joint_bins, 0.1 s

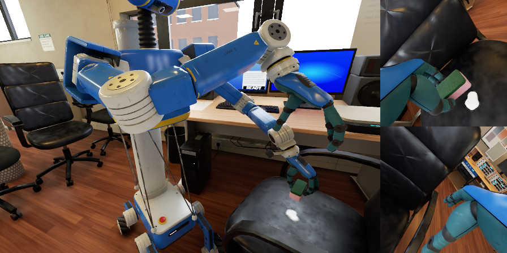R joints 81 16 -52 84 41 -99 70, 602 108 953, 0 0 -100, 100 0 0, 96, tips 15 -12 123, 21 106 124, 4 106 125. L joints 13 53 -29 100 27 -57 46, 556 333 636, -1 0 -100, -99 -15 1, 31, tips 15 -25 123, 21 -71 125, 5 -71 125. Torso joints 493. Base. Camera 741 -303 1125, -75 54 -38, 59 81 -4

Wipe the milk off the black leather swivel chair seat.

128 128 128 128 128 128 128 255 128 128 128 128 128 128 128 128 128 128 121 125 116 122 137 127 43 128 128 128 128 128 128 128 128 128 128 128 128 128
